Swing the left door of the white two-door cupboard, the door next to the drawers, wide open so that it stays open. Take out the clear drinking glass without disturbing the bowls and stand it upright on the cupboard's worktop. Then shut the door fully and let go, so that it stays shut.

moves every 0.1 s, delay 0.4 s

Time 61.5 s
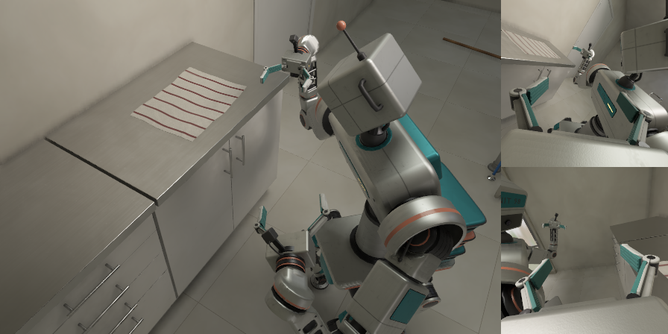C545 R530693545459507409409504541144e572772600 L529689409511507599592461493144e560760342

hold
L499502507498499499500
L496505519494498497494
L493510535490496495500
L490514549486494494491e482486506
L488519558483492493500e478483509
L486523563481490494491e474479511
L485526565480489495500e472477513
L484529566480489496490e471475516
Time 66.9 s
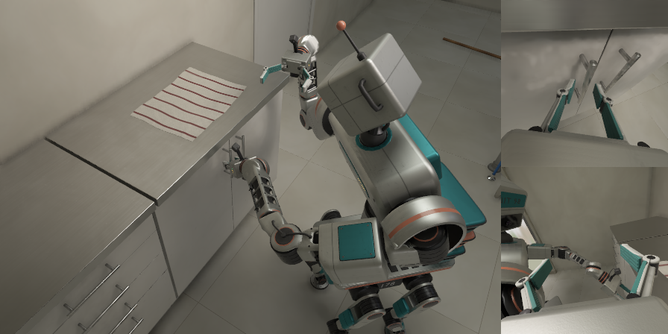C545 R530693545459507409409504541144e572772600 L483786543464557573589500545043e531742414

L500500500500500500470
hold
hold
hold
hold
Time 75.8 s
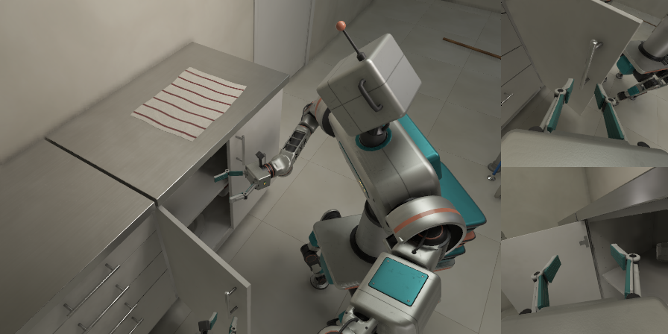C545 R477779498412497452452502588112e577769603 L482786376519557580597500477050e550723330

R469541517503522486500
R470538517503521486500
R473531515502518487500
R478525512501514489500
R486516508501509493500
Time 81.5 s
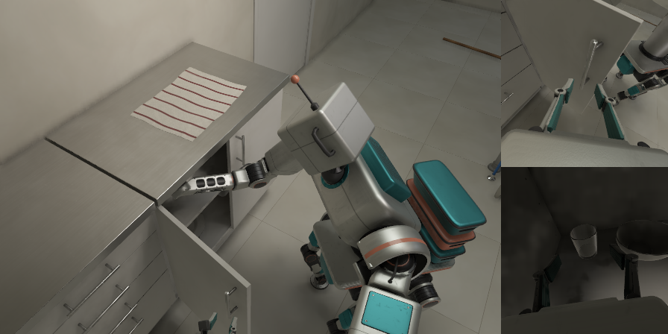C545 R378816540420541543547500588109e510803541 L482787376519558580597500477050e553740312

R486502503499500499496
R473505507499500498493
R462510515499500498500
R459516523499500497500
R459520527499499498500
R461521528498499498500
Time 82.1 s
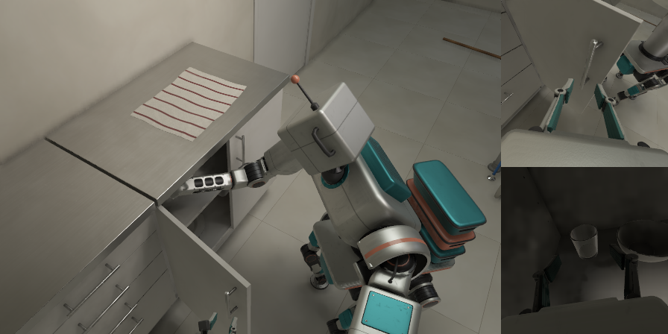C545 R376817541420541543547500588108e508802540 L482787376519558580597500477050e553740312

R468519524
R475514518
R485509511
hold
hold
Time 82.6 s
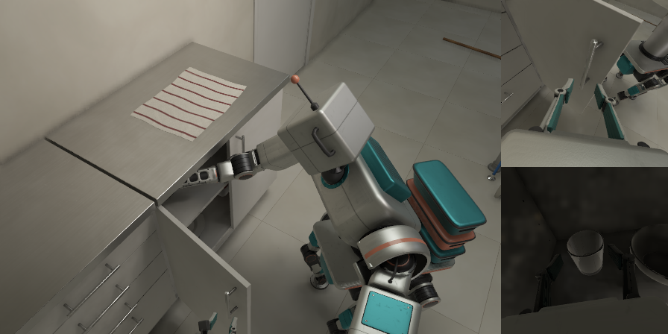C545 R361823548421544543547499588102e495787538 L482787376519558580597500477050e553740312

R499501501500500500460
R500501500500500500460
R500500500500500500460
R500500500500500500460
R500500500500500500490
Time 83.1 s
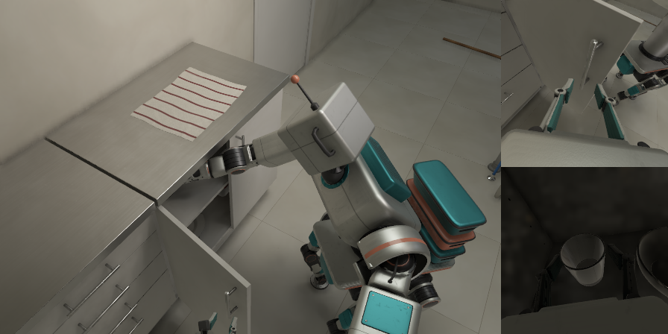C545 R355826553421545542547500588102e488775534 L482787376519558580597500477050e553740312

R500500500500500500490
R501499499500500500490
R505494497
R509487495
R514479493
R516476492
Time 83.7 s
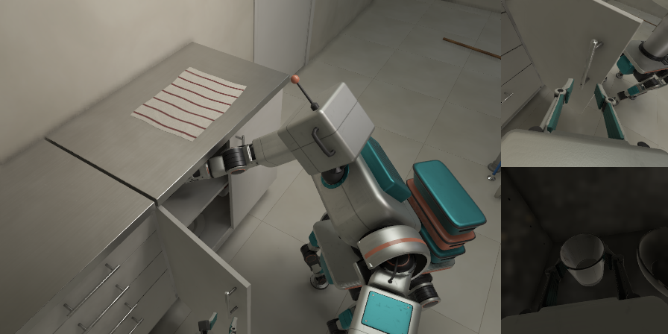C545 R355826553421545542547500588074e488775534 L482787376519558580597500477050e553740312

R514481494
hold
R504495499
hold
hold
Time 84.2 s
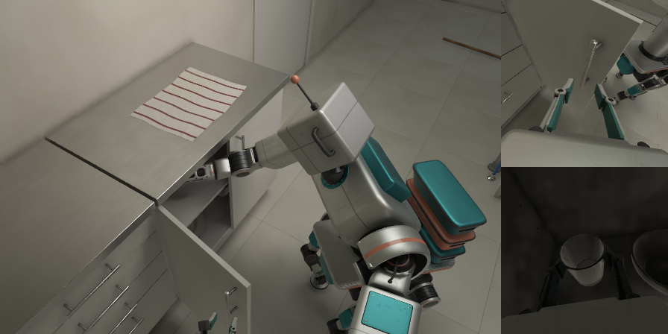C545 R359821551421545541547500588074e493784539 L482786376519558580597500477050e553740312

hold
R510497491
R521494481
R535492469500499500500
R544491462500498500500
R551492457500495500500
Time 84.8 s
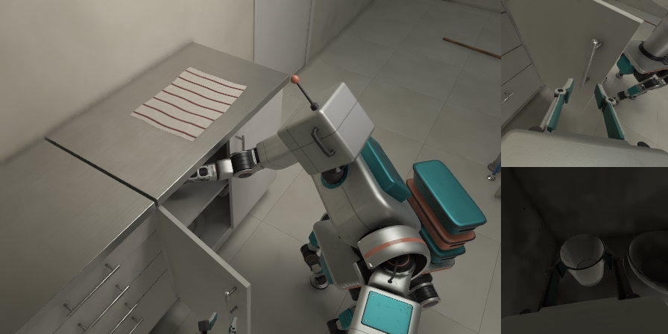C545 R361819550421545542547500588074e495787540 L482787376519558580597500477050e553740312

R555493453500492500500
R557494451501489500500
R558495450501487500500
R558496450500485500500
R559497449500483501500e544528508
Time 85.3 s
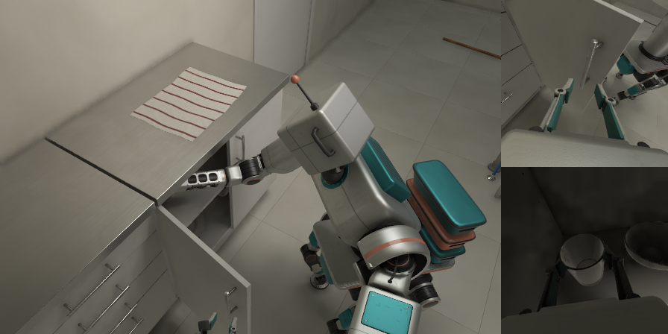C545 R373816539420545539544500590074e505798540 L482787376519558580597500477050e553740312

R559497449500480500500e543525513
R559496449500478500500
R558493449500477500500
R559491449500476500500
R559488449500475500500
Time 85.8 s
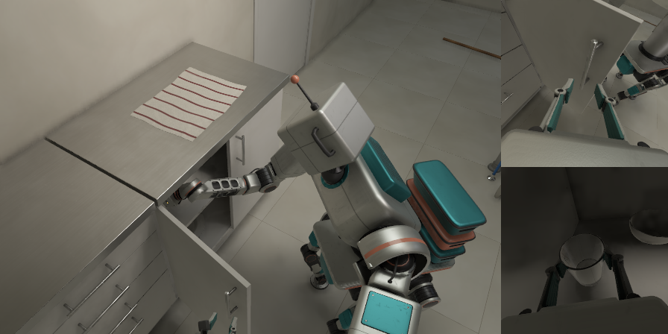C545 R393815521415545527530500595074e522812541 L482787376519558580597500477050e553740312

R559485450500475500500
R557478451500475500500
R556472453500476500500
R553464456500477500500e502497511
R550457460500480500500e495497502
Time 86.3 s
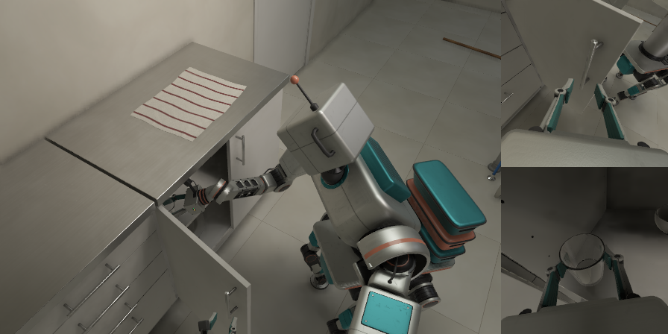C545 R416813501411545501501500600074e536818549 L482786376519558580597500477050e553740312

R545448464500482500500e487497490
R540442467500485500500
R534437471500488500500
R529433474500491500500e463492454
R522430477500493500500e458487441
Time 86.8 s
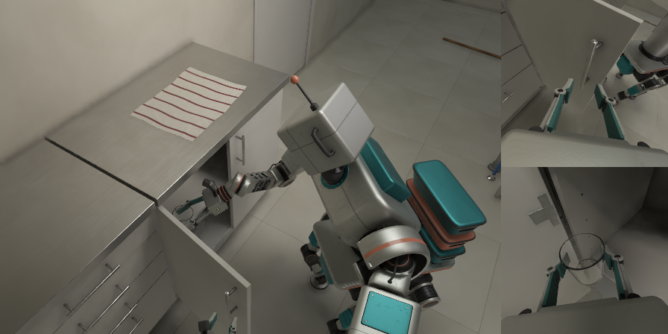C545 R439801482416545471467500595074e539818555 L482786376519558580597500477050e553740312

R516427479e455480429
R508425480e454472419
R500424481500500501500e455462413
R491425481500503501500e459454413
R481427481500505501500
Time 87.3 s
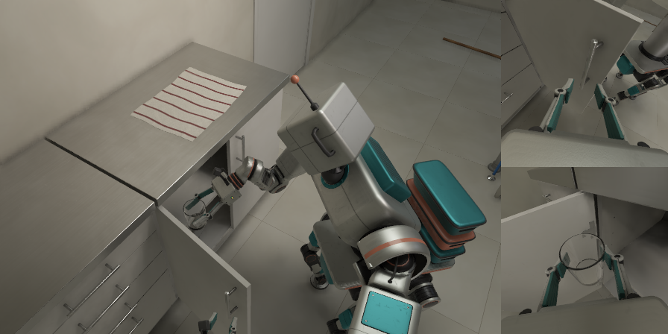C545 R452777471421545458453500588074e528815542 L482787376519558580597500477050e553740312

R472431483500508500500
R463436486499511500500
R454443494499516501500
R448450503499520501500
R447459515500523501500
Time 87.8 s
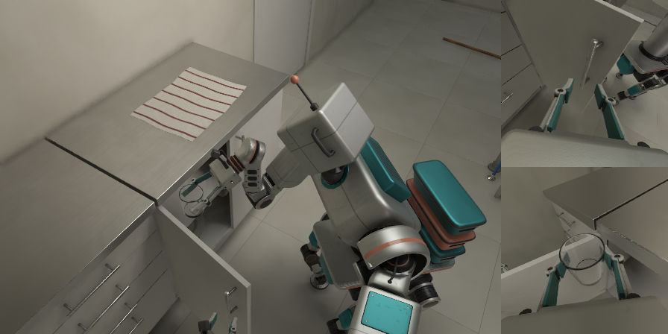C545 R452749463421545458453500588074e511801511 L482787376519558580597500477050e553740312

R449468525500525501500
R455476535500526501500
R460483543500527502500
R466489549500527502500
R471493553500527501500
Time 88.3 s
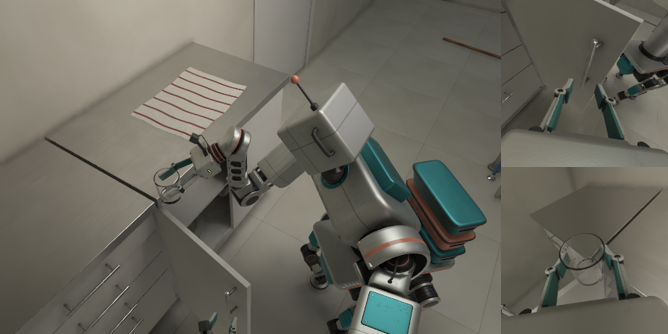C545 R434727461415546476473500596074e497779499 L482787376519558580597500477050e553740312

R475498555500526501500
R478502556500526500500
R480510557500526500500
R482517556500525500500
R486525548500521501500
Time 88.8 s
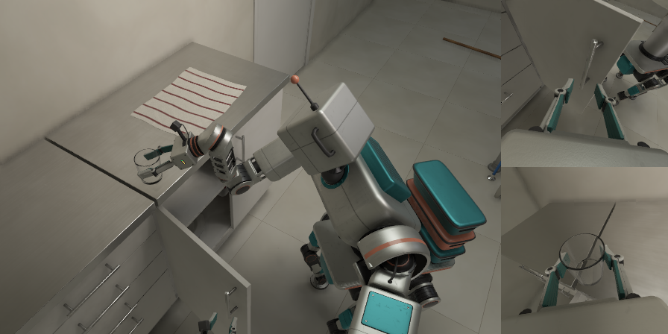C545 R419721477411545507508500600074e490769503 L482787376519558580597500477050e553740312

R490530538500516501500
R494529524500511500500
R497524514
R499515506500503500500
hold
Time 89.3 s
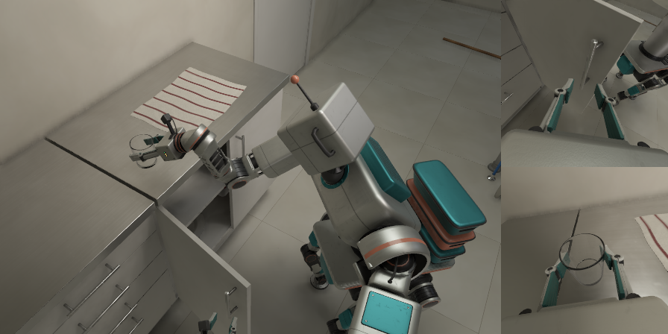C545 R411725499419545536541500591074e488768510 L482787376519558580597500477050e553740312

hold
hold
hold
R500502500500500500540 L503507510503500499497
R500502500500500500540 L505513521506500499496
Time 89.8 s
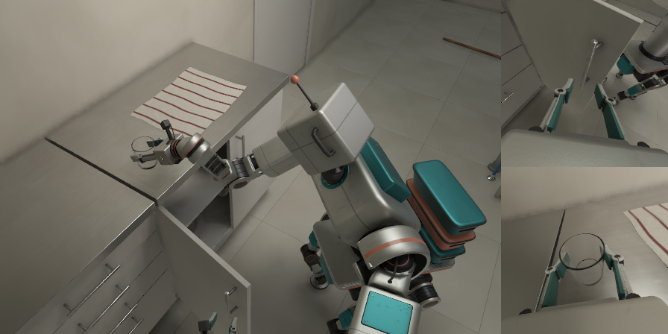C545 R409734505422545544550500587074e489774514 L482787376519558580597500477050e553740312

R500502500500500500540 L507520530509500498500
R500497500500500500530 L508521532510500498497
R501487499 L507518529509500498500
R501475499500500499500 L505514523507500499460
R497461500499501498500 L503509514504500499460
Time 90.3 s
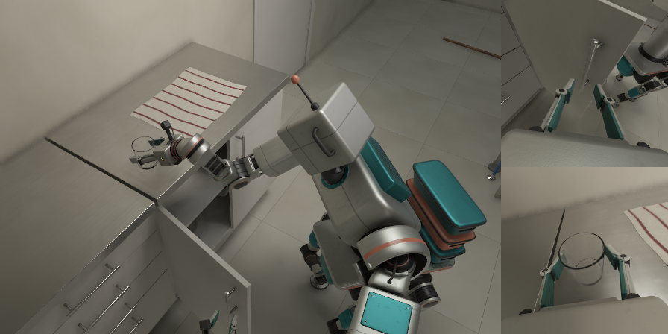C545 R409734505422545544550500587103e489774515 L483789379520555581597500477046e553742313

R493449502498502496500 L502505507502500500470
R486442506496502494500
R482442509495502492500
R484457509
R491474505 L500503500500500500500e501508501
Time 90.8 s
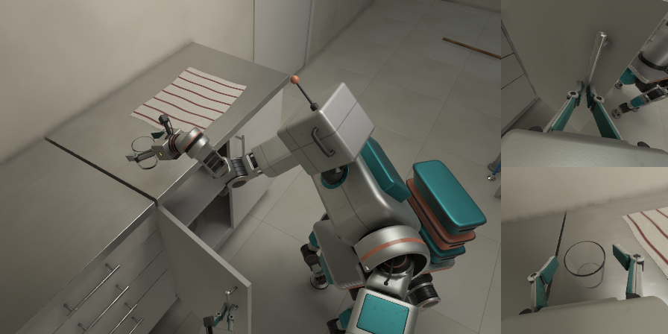C545 R409726505423546545550500587120e488770512 L485795389521546586597500477011e552749314

R496490502499500499500 Le502512501
R494489505499500498500 L503503503
R488474512496501494500e495456505 L509503509
R482459522493502489500 L518503518
R481452531491501486500 L526503527500501500500
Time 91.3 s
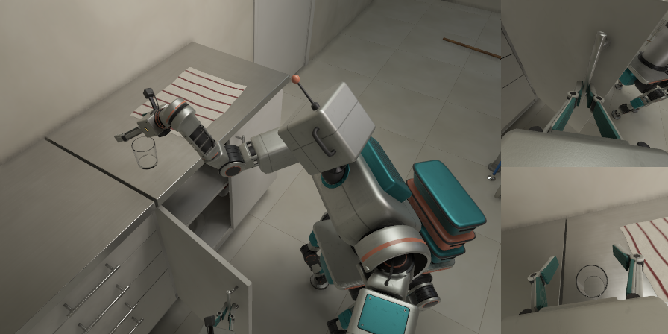C545 R404709508428554544552500585120e483747506 L486795389521546587597500477011e553750314

R484454538490500484500 L533503536500502500500
R491462544489498483500 L538503545
R499469547489497483500 L541503553
R507478545490496485500 L541503559
R509486537492497489500 L539503563500500500500
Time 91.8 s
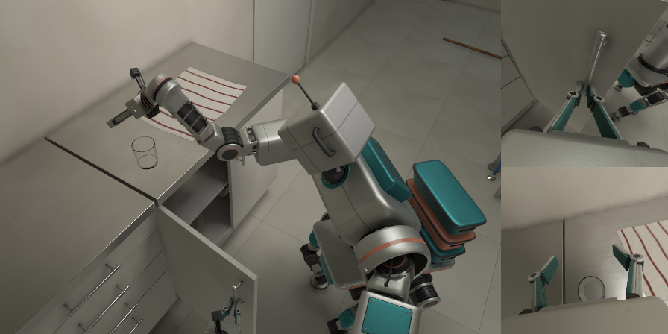C545 R399699513435563542554499584120e482728508 L490795393520545587597500478011e557753312

R507493524494498493500 L535503565
L532503567500499500500
R501499504499499499500 L528503569500498500500
L524503571500498500500e473513517
R499500500 L519503572500497500500
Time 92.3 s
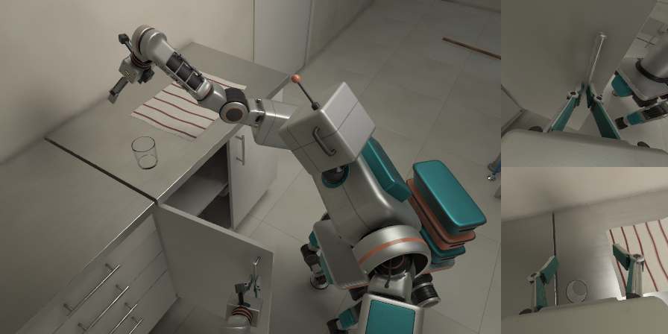C545 R399687531451582530551499586120e487696519 L507795416520545587597500477011e562756310

L515503573500497500500
L511503574500496500500
L506503574500495500500
R499501501 L502503575500494500500e449505545
L498503574500494500500e448502551
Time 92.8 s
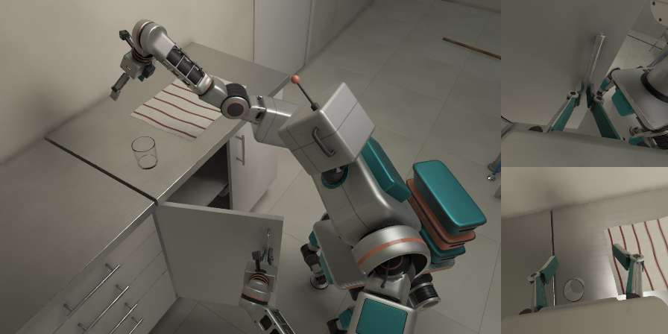C545 R400687533452583528550500586120e489694522 L518795443517545587598500481011e555761315

L493502574500494500500
R499501500 L489502574500493500500
L484502574500492500500
L480502573500492500500
L475502571500491500500
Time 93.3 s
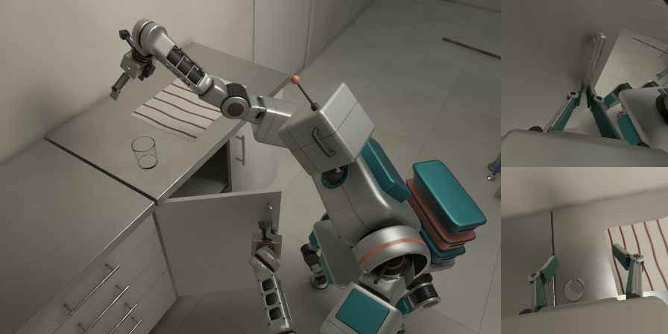C545 R400686533452583528550500586120e489693522 L520795469511545588599500488011e537764330

L471502570501490500500
L467502568501489500500e484517569
L463502566500489500500
L459502564500488500500
L455502561500487500500
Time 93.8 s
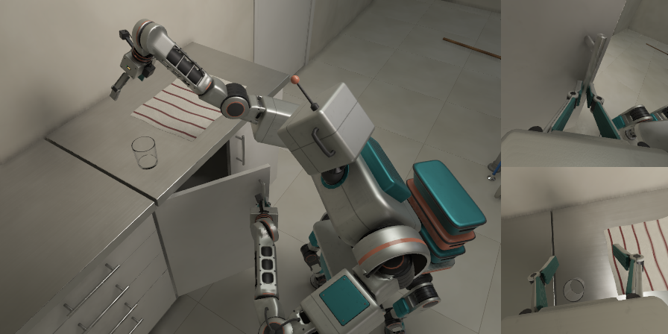C545 R400686533452583528550500586120e489693522 L514795501501546589600500499011e521768356

L452503557500487500500
L452503552500487500500e499501559
L455503544500488500500e501498552
L461503535500490500500e501496543
L469503524499492500500e502497532
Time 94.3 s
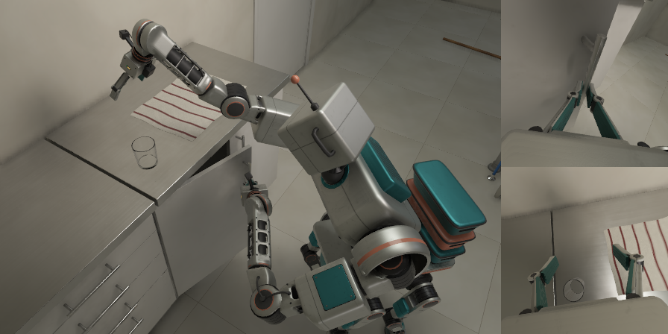C545 R400686533452583528550500586120e489693522 L500795527487545588599500515011e517773383

L478503515
L488503507499497500500
hold
hold
hold
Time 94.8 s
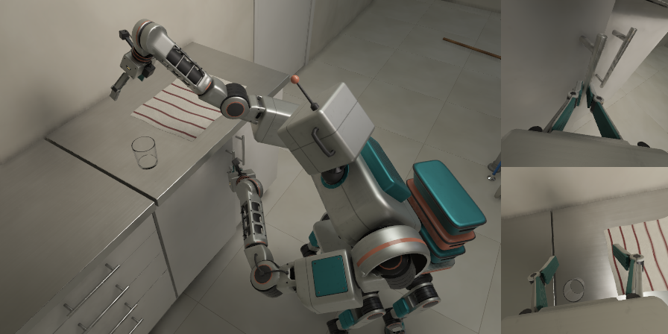C545 R399686533452583528550500586120e489693522 L485795543474545586596500529011e517773403

hold
L499503498499500500517
hold
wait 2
L499500499500500500506
L502498492
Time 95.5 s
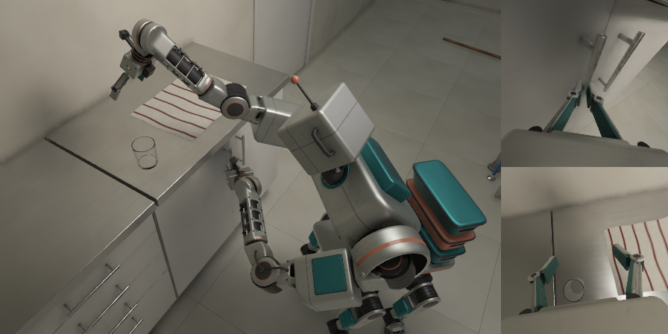C545 R400686533452583528550500586120e489693522 L483795544473545585595500530011e517773406

L506496480500500500507
L512492466
L518488456500500500507
L522484450
L524481449500500500506e499496448
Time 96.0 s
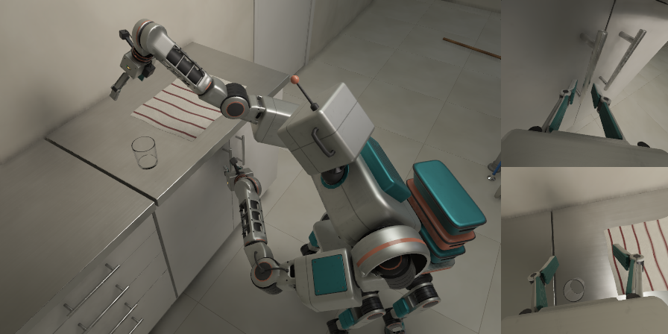C545 R400686533452583528550500586120e489693522 L483795543473545585595500531038e517773406

L523480454e499493454
L520481462
L515486474
hold
L504497494
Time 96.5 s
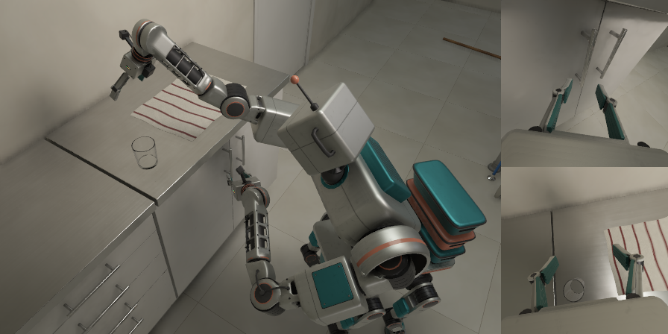C545 R400686533452583528550500586120e489693522 L489791527472545585595500531055e517775389

hold
hold
hold
hold
hold
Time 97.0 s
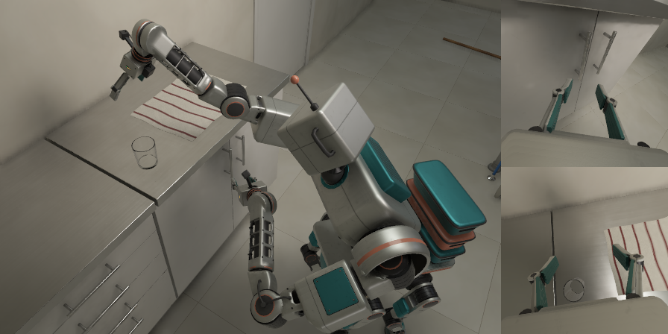C545 R400686533452583528550500586120e489693522 L494785517472545585595500531055e517773379

hold
hold
hold
hold
hold
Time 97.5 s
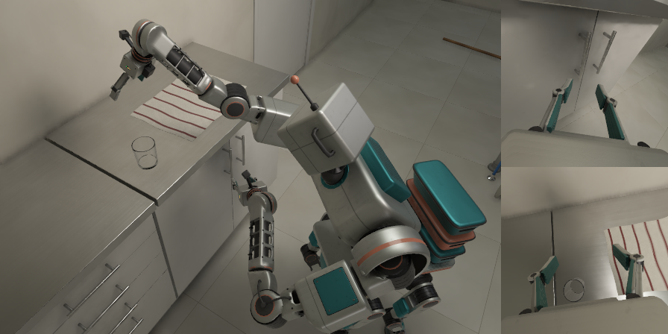C545 R400686533452583528550500586120e489693522 L495785517473545585595500531055e517773379

hold
hold
hold
hold
hold
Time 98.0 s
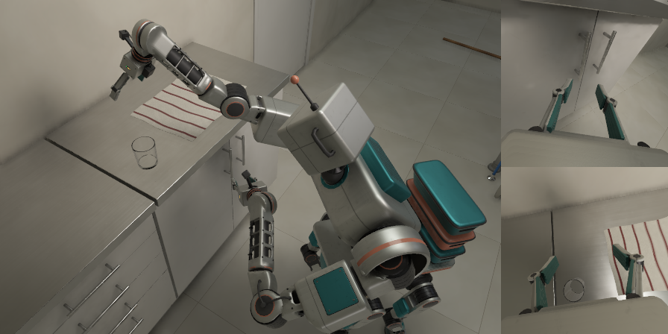C545 R399686533452583528550500586120e489693522 L494785517473545585595500531055e517773379

done
